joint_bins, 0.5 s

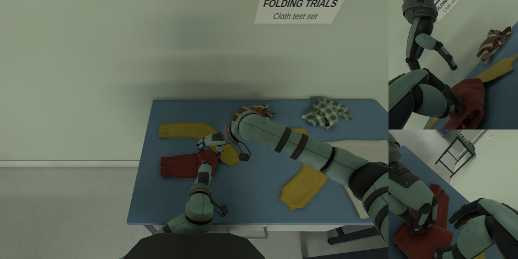R joints 44 40 -54 97 89 -60 -9, 437 -56 886, 1 6 -100, 24 97 7, 45, tips 13 11 105, 18 68 105, 3 68 105. L joints 4 0 -52 91 -53 -58 90, 403 -46 834, 61 -7 -79, -79 8 -61, 0, tips 11 -45 100, 17 -33 101, 3 -39 105. Torso joints 320. Base. Head 0 48. Camera 98 -1 1444, 63 0 -78, 0 -100 0

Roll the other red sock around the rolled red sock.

112 133 138 130 133 147 104 142 128 128 128 128 128 128 128 128 128 128 128 128 128 128 128 128 1 128 128 128 128 128 128 128 128 128 128 128 128 128 128 128
